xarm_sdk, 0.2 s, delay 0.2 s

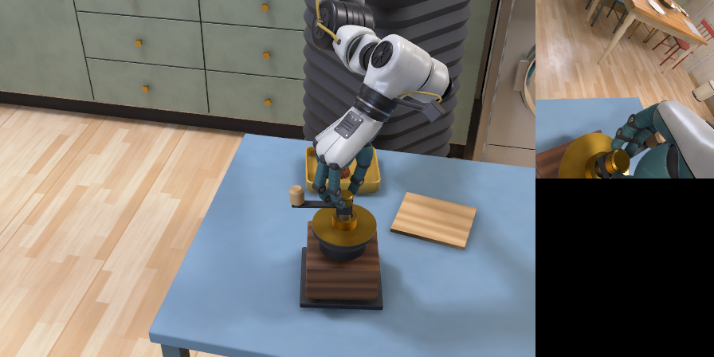R 507 -537 194, 0 0 -100, 0 -100 0, 20, tips 10 27 124, 26 62 126, 6 63 125, -10 43 56, -22 42 51. Base. Camera 1187 -1091 902, -68 41 -61, 54 84 -3
arm.set_servo_cartesian([507.1, -536.6, 193.9, -179.9, -0.2, 0.2])
arm.set_gripper_position(179)
arm.move_thumb(10.3, 27.5, 124.1)
arm.move_index(26.3, 62.0, 125.5)
arm.move_middle(5.9, 63.4, 125.1)
arm.move_ring(-9.7, 42.8, 55.8)
arm.move_little(-21.8, 41.6, 50.8)
base.move(0.0, 0.0, 0.0)

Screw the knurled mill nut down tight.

arm.set_servo_cartesian([506.6, -536.4, 193.8, -179.8, -0.2, 0.1])
arm.set_gripper_position(360)
arm.move_thumb(14.3, 19.0, 123.7)
arm.move_index(24.1, 74.3, 125.2)
arm.move_middle(6.0, 74.1, 124.9)
arm.move_ring(-9.7, 40.7, 63.5)
arm.move_little(-20.9, 39.3, 57.7)
